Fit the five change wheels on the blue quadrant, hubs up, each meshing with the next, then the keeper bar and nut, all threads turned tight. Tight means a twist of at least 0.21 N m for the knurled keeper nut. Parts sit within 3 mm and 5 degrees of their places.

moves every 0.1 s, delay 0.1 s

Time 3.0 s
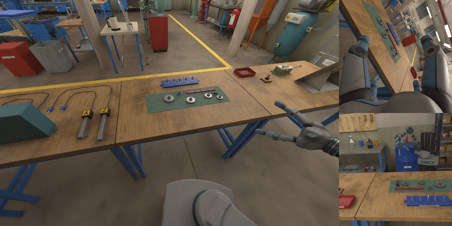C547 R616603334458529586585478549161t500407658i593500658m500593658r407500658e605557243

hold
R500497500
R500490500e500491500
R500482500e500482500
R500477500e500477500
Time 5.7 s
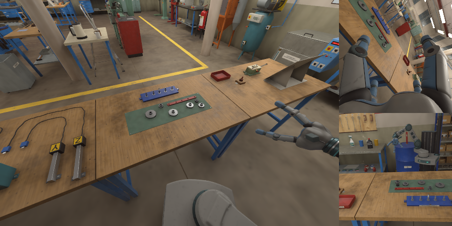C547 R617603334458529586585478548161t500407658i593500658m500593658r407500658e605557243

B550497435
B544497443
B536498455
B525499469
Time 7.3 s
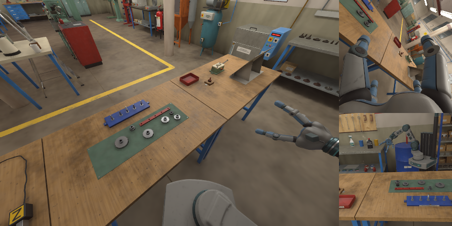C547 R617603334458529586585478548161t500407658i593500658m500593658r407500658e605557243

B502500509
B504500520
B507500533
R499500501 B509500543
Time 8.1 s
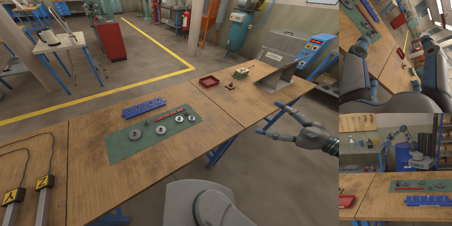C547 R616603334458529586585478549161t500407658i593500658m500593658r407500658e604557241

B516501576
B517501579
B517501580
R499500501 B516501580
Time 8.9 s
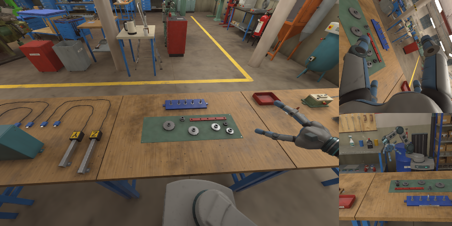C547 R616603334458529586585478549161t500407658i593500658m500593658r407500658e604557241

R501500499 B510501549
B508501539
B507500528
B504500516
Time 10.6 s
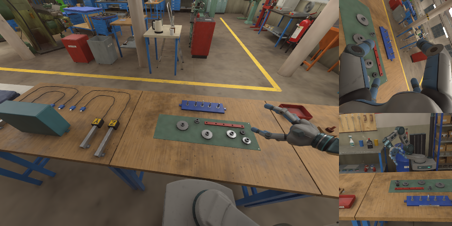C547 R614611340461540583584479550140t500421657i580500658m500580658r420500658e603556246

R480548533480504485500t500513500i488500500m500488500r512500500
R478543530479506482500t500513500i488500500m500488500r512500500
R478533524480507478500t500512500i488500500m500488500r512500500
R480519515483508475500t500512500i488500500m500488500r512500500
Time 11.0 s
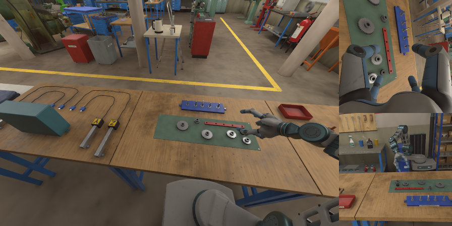C547 R606631353477568569582475551109t500438657i566500658m500566658r434500658e594552254

R481509508486509474500t500512500i488500500m500488500r512500500
R483503501489510473500t500512500i488500500m500488500r512500500
R485503498491509474500t500512500i488500500m500488500r512500500
R492513502486506485500t500512500i488500500m500488500r512500500
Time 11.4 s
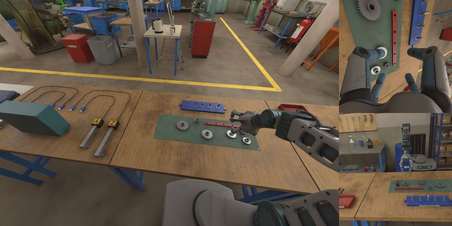C547 R599635355513582556575455548080t500453657i552500658m500552658r448500658e584549255

R500527508479504498500t500512500i488500500m500488500r512500500
R506537513475502508500t500511500i488500500m500488500r512500500e503514561
R507538514474500513500t500505500i487500500m500487500r513500500e511519563
R508534511477500513500t500504500i494500500m500494500r506500500
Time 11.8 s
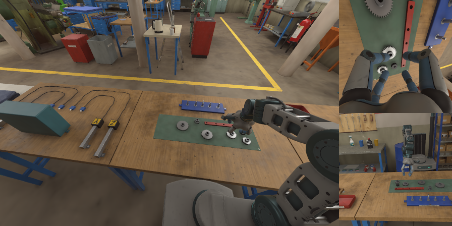C547 R600648358516595528577471557050t500468658i537500658m500537658r463500658e584552272

R507529512481500511500i494500500m500494500r506500500
R505521508486500508500t500505499i493500498m500493498r507500498
R503513504492500505500t500501500i499500500m500499500r501500500
R501506502496500502500i499500500m500499500r501500500
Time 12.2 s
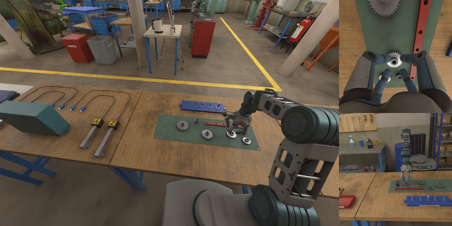C547 R602659361501600502579497561038t500472657i528500657m500528657r472500657e590560295

R500502501499500501500i501500501m500501501r499500501
Rt500499500
hold
hold
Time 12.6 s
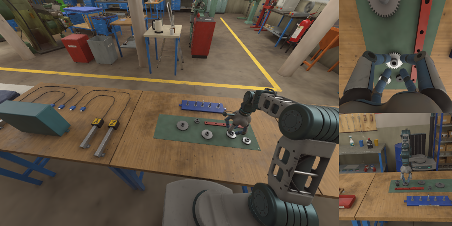C547 R602660361500600500579500561040t500471657i529500658m500529658r471500658e591561298

hold
hold
R504507498
R506513496
R506516496
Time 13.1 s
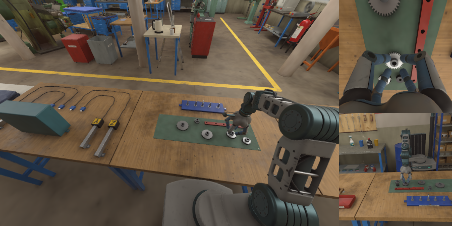C547 R603662361500600500579500561040t500471657i529500658m500529658r471500658e591562298

R503515498
R501510499
hold
hold
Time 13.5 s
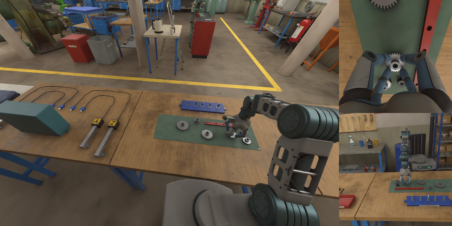C547 R604667360500600500579500561040t500471657i529500658m500529658r471500658e592563299

hold
Rt500505500i494500500m500494500r506500500
R500501500
Rt500505500i494500499m500494499r506500499
Rt500505500i494500499m500494499r506500499
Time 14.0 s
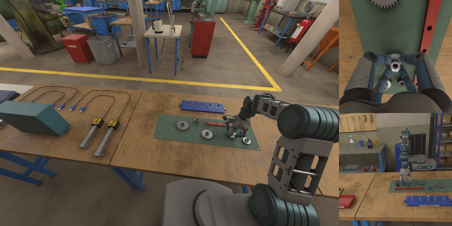C547 R604667360500600501579500561032t500474657i525500658m500526658r475500658e592563300

Rt500505500i494500500m500494500r506500500
Rt500505500
Rt500501500i499500500m500499500r501500500
Rt500507496i489500494m500489494r511500494
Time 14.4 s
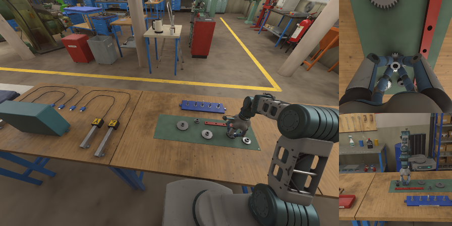C547 R604667360500600501579500561023t500479658i521500658m500521658r479500658e592563300

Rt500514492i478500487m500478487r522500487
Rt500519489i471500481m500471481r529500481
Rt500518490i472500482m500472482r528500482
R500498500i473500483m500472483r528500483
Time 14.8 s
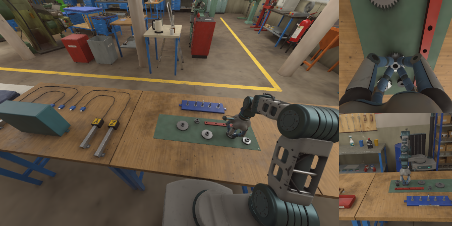C547 R604667360500600501579500561019t500481656i519500657m500519657r481500657e592563300

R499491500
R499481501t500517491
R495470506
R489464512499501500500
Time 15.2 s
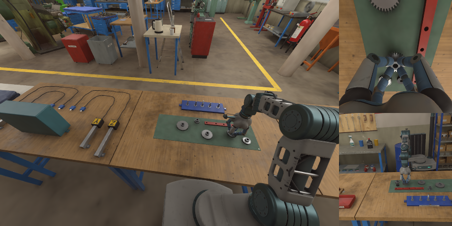C547 R603662360500600501579500561019t500481656i519500657m500519657r481500657e592562298

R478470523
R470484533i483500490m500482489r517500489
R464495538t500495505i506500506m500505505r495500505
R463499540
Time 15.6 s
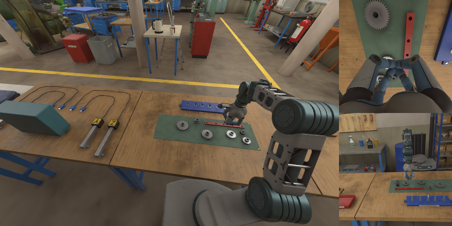C547 R594651371500600500580500561002t500489653i509500652m500510653r490500653e588560302

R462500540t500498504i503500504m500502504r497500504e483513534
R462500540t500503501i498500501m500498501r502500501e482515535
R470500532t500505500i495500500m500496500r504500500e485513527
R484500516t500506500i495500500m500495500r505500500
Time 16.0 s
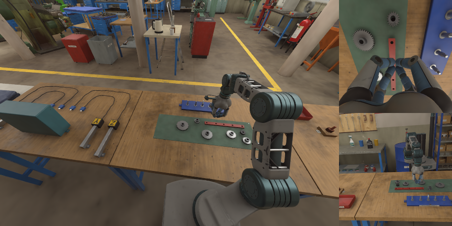C547 R578651388500600499579501561007t500487658i513500658m500513658r487500657e581566317

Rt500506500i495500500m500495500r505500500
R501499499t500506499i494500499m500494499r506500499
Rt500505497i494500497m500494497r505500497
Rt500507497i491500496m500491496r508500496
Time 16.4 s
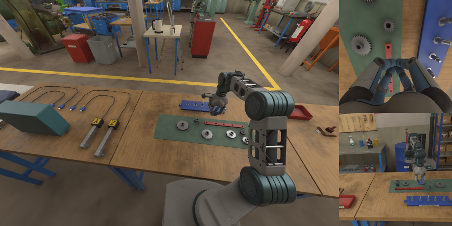C547 R576651390500600500580500561003t500489659i511500659m500511659r489500659e579567321

R503500496t500503498i495500497m500495497r504500497
R508500491t500493499i506500499m500506499r494500499
R515500484t500485500i516500499m500516499r484500499
R522500476t500483499i517500499m500517499r483500499
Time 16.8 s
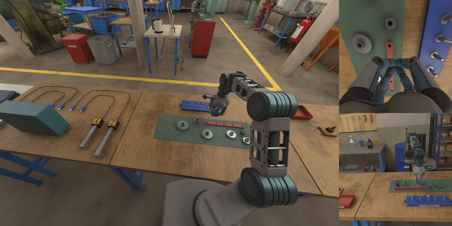C547 R578651388500600500579500561009t500486658i514500658m500514658r486500658e580566319

R527502470
R530504467r494500500
R531508466
R531511466
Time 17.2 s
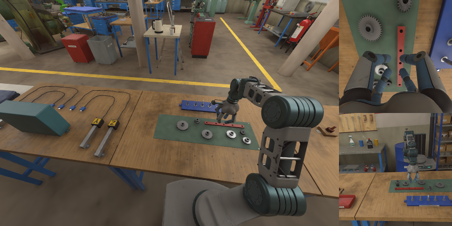C547 R589652375500600500579500561039t500471658i529500658m500529658r471500657e585563309

R528513468
R525513473500499500500
R518511480
R512507487
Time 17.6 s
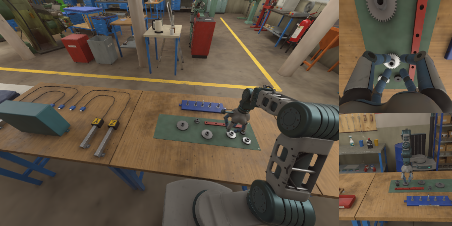C547 R601658362500600500579500561039t500471658i529500658m500529658r471500657e590560299

R506503493
hold
hold
hold
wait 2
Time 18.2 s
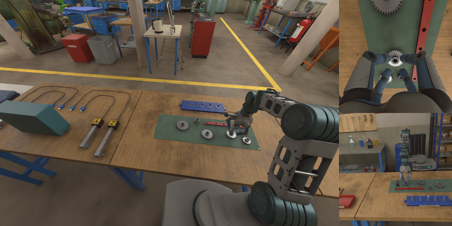C547 R603659360500600500579500561039t500471658i529500658m500529658r471500657e591560297

hold
R500505500t500502499i498500499m500498499r502500499
R500509500t500505498i493500497m500493497r507500497
R500512500t500502499i496500499m500497499r503500499
R500513499t500504498i492500497m500492497r507500497
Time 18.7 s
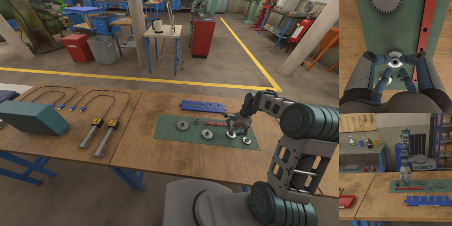C547 R603662360500600500579500561033t500474656i525500656m500525656r475500656e591561298

R500512499t500507497i488500495m500488495r511500495
R501509500t500507497i489500495m500488495r511500495
R501505500500501499500t500504499i494500498m500493498r507500498
Rt500492504i513500506m500513506r488500506e500505500
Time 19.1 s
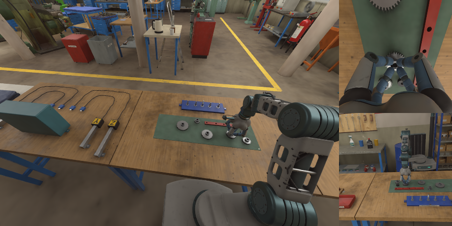C547 R603666360500600500579500561017t500480654i516500652m500516652r483500652e592562300

R499503499499500500500t500490505i515500507m500516507r485500507
Ri516500506m500516506r484500507
R500500501t500498501i506500502m500505501r495500502
Rt500507499i494500499m500493499r507500499
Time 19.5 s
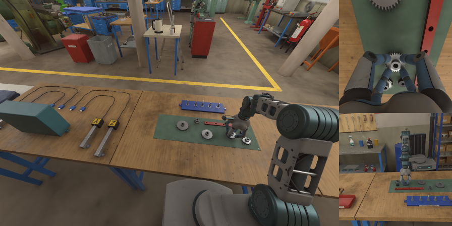C547 R603667359500600499579500561041t500471658i530500659m500530659r469500659e592563299

Rt500507499r509500498
R500501500t500506500i497500499r508500499
Rt500505500m500494499r506500499
Rt500505500m500495500r506500500
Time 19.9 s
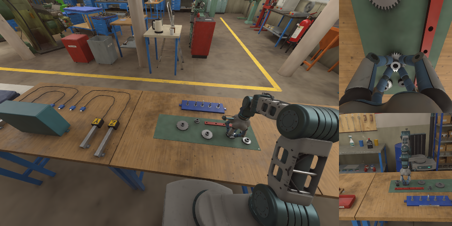C547 R603667360500600499579500561026t500478658i525500658m500523658r477500658e592563300

Rt500501500m500495500r505500500
Rt500504498i494500498m500495498r505500498
Rt500512494i482500492m500484491r516500491
Rt500516492i478500489m500479488r521500488
Ri483500492
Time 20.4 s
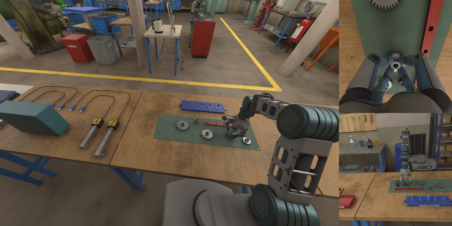C547 R603667359500600499579500561021t500480658i521500656m500520658r481500657e592563300

R500498501t500514493i484500492r519500489
R500491501
R499482501
R495471505
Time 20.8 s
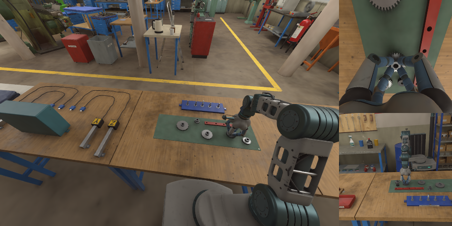C547 R603665360500600499579500561020t500481657i520500656m500519657r482500657e592563299

R489464512t500516491i482500490m500477486r522500487
R478470523t500518490i479500488m500474484r524500485
R469482532t500519489i476500486m500472482r527500483
R464493538
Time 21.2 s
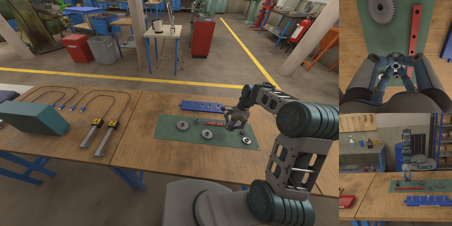C547 R597652367500600500579500561019t500482657i520500656m500519657r482500657e589560299

R463497540
R463499540i477500487
R463500541
R463500541
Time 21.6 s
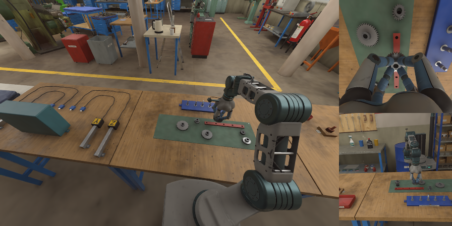C547 R581651383500600499579500561019t500482657i520500656m500519657r482500657e582564313

R463500540e480518534
R463500539
R463500539
R463499541
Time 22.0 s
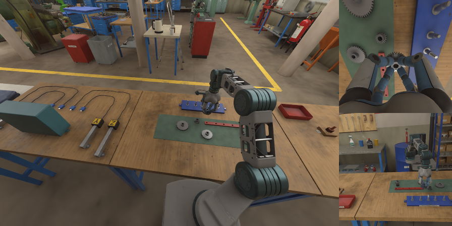C547 R565651401500600499579501561019t500482657i520500656m500519657r482500657e574571329

R463499541
R463500540
R463500539
R465500537
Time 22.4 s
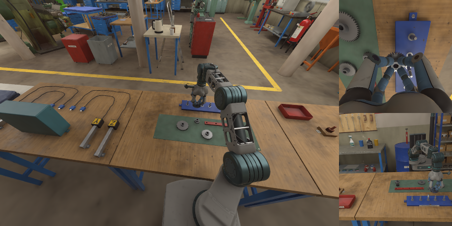C547 R550651418500600499579501561019t500482657i520500656m500519657r482500657e562580345

R469499534
R477499525
R485500516
R494499507
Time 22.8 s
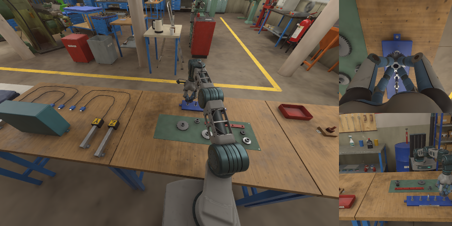C547 R538652430500600499579501561019t500482657i520500656m500519657r482500657e548592359

R498499502t500518490m499471482
hold
R500499500501500500500
hold
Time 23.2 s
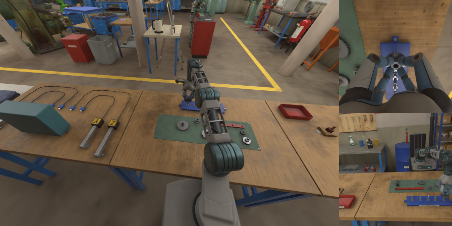C547 R537652431500600499579500561019t500482657i520500656m500519657r482500657e544593360

hold
hold
R500501498500502500500
R501503497500504499500m499471481e498490495
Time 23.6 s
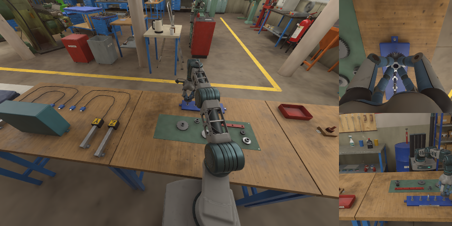C547 R537652431500600500579500561019t500482657i520500656m500519657r482500657e544593360

R501505497500504499500m499471481e497491496
R499507499500504500500m499471481e501496498
R500508500500505500500m499471481
R501507500500505500500m499471481
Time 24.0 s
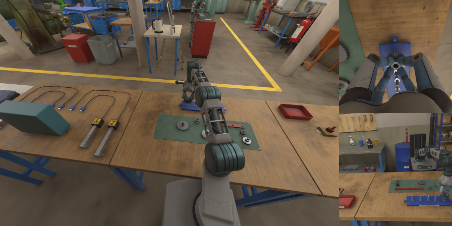C547 R537655431501600500583499555019t500481657i520500656m500519657r482500657e544590359

R500508500m499471481
R500508500m499471481
R500508500m499471481
R500508500m498471482
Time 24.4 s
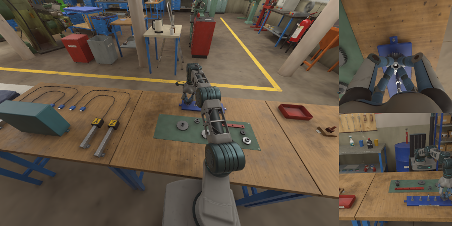C547 R537658431501600499585499553019t500481657i520500656m500519657r482500657e544591359

R500508500m498471482
R500508500m498471482
R500506500m498471482
R500504500m498471482
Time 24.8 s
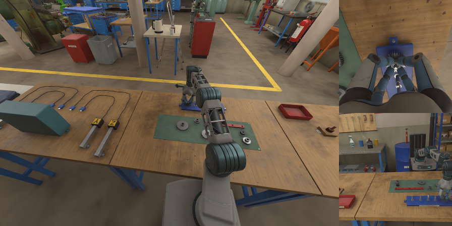C547 R537662431501600500585499553019t500481657i520500656m500519657r482500657e545592359

R500502500m498471481
Rm498471481
Rm498471482
Rm498471482
R500500500t500514493i483500491m499477487r521500488
Rt500505498i494500497m499492496r507500496
R500499500t500499500i501500500m500501500r499500500
Rt500497500i503500500m500503500r497500500
R500497500t500495500i505500500m500504500r496500500
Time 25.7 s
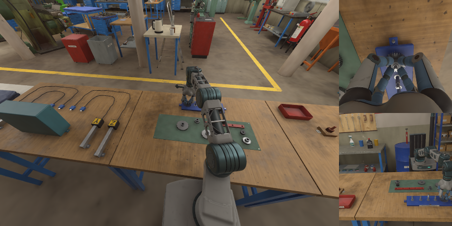C547 R537663431501600500585499553021t500480657i521500656m500520657r481500657e545592360

R500491500t500491500i510500501m500509500r490500500
R501484497i507500501m500507500r492500500
R506481486t500496500i503500501
R511481473500499500500
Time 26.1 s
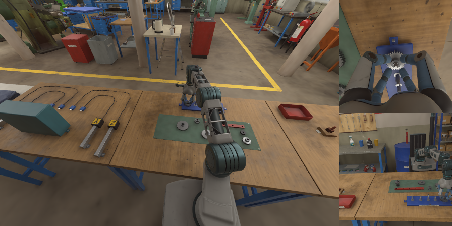C547 R537659430501600500585499553038t500472657i529500657m500528657r472500657e545590359

R515487461500498500500
R516495454500498501500
R517501451499498501500
R519503450499498501500
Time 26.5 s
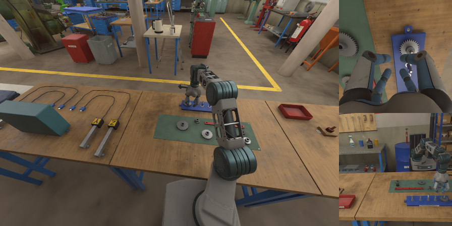C547 R543654416501600501584499555040t500471657i529500657m500529657r471500657e554574346

R518504450499498500500
R518504450499498500500
R518504450499498500500
R518505450499498501500
